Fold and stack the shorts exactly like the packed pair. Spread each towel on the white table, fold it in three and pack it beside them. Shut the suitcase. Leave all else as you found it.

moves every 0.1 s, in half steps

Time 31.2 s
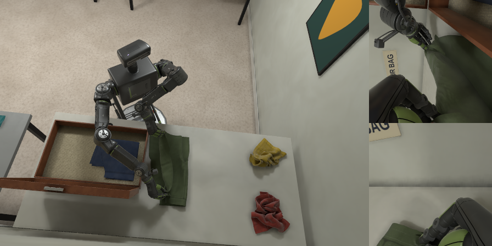C565 R499864297576565493491500400000t513538625i522550626m505551625r487547622l472549609e406819370 L489843387577564493509500600000t514464625i522448626m503449626r488453622l472451609e512769449

R498500502499500496500 L476522505497500480500e470538458
R498498502499500494500 L478522505499500480500e472540459
R499500504499500494500 L480522505499500480500e473542463
R501498504 L482520504498500482500e472536470
R501498504499500496500 L484518504498500486500e472530475
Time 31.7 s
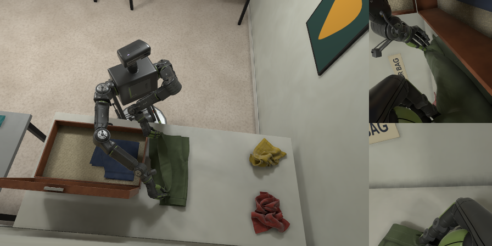C565 R499865297578562493491500400000t513538625i522550626m505551625r487547622l472549609e404820369 L484849388587549492509500600000t514464625i522448626m503449626r488453622l472451609e504780439

L491510505499500492500e482518486
hold
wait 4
R501498504
hold
hold
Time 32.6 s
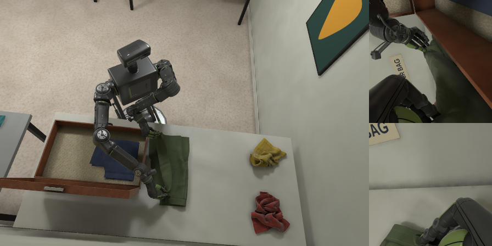C565 R499865297579561493491500400000t513538625i522550626m505551625r487547622l472549609e404820369 L483850388588547492509500600000t514464625i522448626m503449626r488453622l472451609e502782437

hold
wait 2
R501502504 L496502503500500502500e503510494
R500506502500502502500 L492508503501500504500e509520489
R502508502501502504500 L492512503501500506500e511526488
R503510504501502504500 L493514505501500506500e509526489
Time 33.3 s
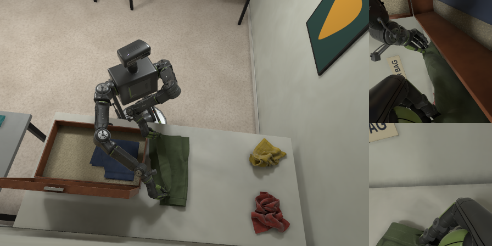C565 R499867297577563492490501401000t513538625i522550626m505551625r487547622l472549609e405821370 L482852388586550492509500600000t514464625i522448626m503449626r488453622l472451609e504785435

R503508504499502504500 L491514505501500506500e509526489
R500510502 L489514506499500506500e507526489
R498512502500504502500 L488514504499500508500e507530489
R498510502501504504500 L488516504501500508500e509530489
R502508502501502504500 L488516504501500506500e507530489
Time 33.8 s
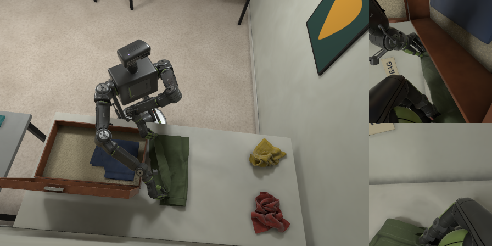C565 R499870297575565491488500401000t513538625i522550626m505551625r487547622l472549609e406822370 L478857388583555492509500600000t514464625i522448626m503449626r488453622l472451609e506792432

R502510502501502504500 L491514505501500506500e505528491
R501510504 L491512505501500506500i497523489e507524493
R501506504498502502500 L492508503501500504500e507524493
R500502502 L496504503
L501500504500500502500
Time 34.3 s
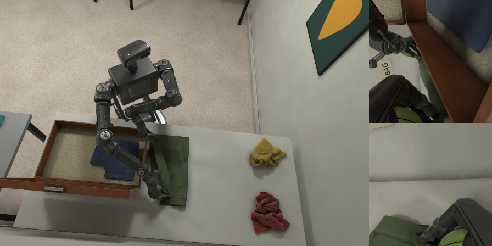C565 R499873296574567489486500401000t513538625i522550626m505551625r487547622l472549609e407823370 L476860389581558493509500600000t514464625i522448626m503449625r488453622l472451609e508799431

L501498504
hold
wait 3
R500498498t506536482i496480491m500491495r500501500l500501500
R497498496t504519492i498498499m499502498r499511501l498508501
R497498496t502492499i500514500m499514500r499521501l498520501
